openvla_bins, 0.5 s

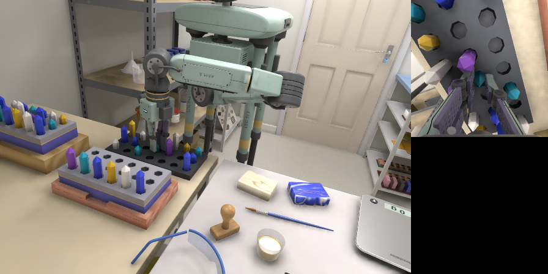R -146 22 845, -9 88 47, -69 29 -67, 16. Base. Camera 1370, 9 -88 -47

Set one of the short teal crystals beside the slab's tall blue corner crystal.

135 86 85 129 117 123 25 128 128 128
